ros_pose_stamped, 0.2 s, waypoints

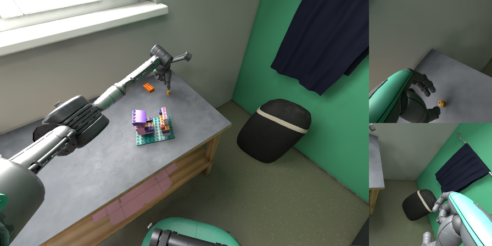R 380 -298 355, 1 0 -100, 100 0 1, 28, tips 16 17 107, 16 76 108, 7 43 74, -10 40 66, -22 40 59. L 735 242 65, 0 0 -100, -89 -46 0, 29, tips 15 -25 124, 23 -68 125, 6 -69 126, -10 -40 66, -21 -39 59. Base. Head 12 40. Camera 175 18 508, 59 16 -79, 20 -98 -5
right_pose: {position: {x: 0.3799, y: -0.2980, z: 0.3552}, orientation: {x: 0.708, y: 0.706, z: 0.003, w: 0.002}}
right_gripper: {position: 0.0275}
right_thumb: {thumb_x: 0.0160, thumb_y: 0.0172, thumb_z: 0.1067}
right_index: {index_x: 0.0163, index_y: 0.0761, index_z: 0.1077}
right_middle: {middle_x: 0.0066, middle_y: 0.0434, middle_z: 0.0742}
right_ring: {ring_x: -0.0097, ring_y: 0.0401, ring_z: 0.0661}
right_little: {little_x: -0.0217, little_y: 0.0396, little_z: 0.0592}
left_pose: {position: {x: 0.7353, y: 0.2421, z: 0.0651}, orientation: {x: 0.855, y: -0.519, z: -0.002, w: 0.000}}
left_gripper: {position: 0.0286}
left_thumb: {thumb_x: 0.0153, thumb_y: -0.0250, thumb_z: 0.1243}
left_index: {index_x: 0.0234, index_y: -0.0685, index_z: 0.1250}
left_middle: {middle_x: 0.0059, middle_y: -0.0686, middle_z: 0.1258}
left_ring: {ring_x: -0.0099, ring_y: -0.0403, ring_z: 0.0658}
left_little: {little_x: -0.0209, little_y: -0.0393, little_z: 0.0593}
base: {forward: 0.0000, left: 0.0000, turn_left: 0.000}
head: {pan: 0.210, tilt: 0.697}

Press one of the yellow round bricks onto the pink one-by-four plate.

right_pose: {position: {x: 0.3797, y: -0.2980, z: 0.3554}, orientation: {x: 0.708, y: 0.706, z: 0.003, w: 0.002}}
right_gripper: {position: 0.0277}
right_thumb: {thumb_x: 0.0153, thumb_y: 0.0167, thumb_z: 0.1067}
right_index: {index_x: 0.0163, index_y: 0.0757, index_z: 0.1077}
right_middle: {middle_x: 0.0066, middle_y: 0.0431, middle_z: 0.0736}
right_ring: {ring_x: -0.0097, ring_y: 0.0401, ring_z: 0.0659}
right_little: {little_x: -0.0215, little_y: 0.0396, little_z: 0.0592}
left_pose: {position: {x: 0.7343, y: 0.2428, z: 0.0566}, orientation: {x: 0.855, y: -0.519, z: -0.002, w: 0.000}}
left_gripper: {position: 0.0289}
left_thumb: {thumb_x: 0.0154, thumb_y: -0.0246, thumb_z: 0.1244}
left_index: {index_x: 0.0234, index_y: -0.0687, index_z: 0.1250}
left_middle: {middle_x: 0.0058, middle_y: -0.0685, middle_z: 0.1258}
left_little: {little_x: -0.0206, little_y: -0.0393, little_z: 0.0594}
base: {forward: -0.0001, left: 0.0000, turn_left: 0.000}
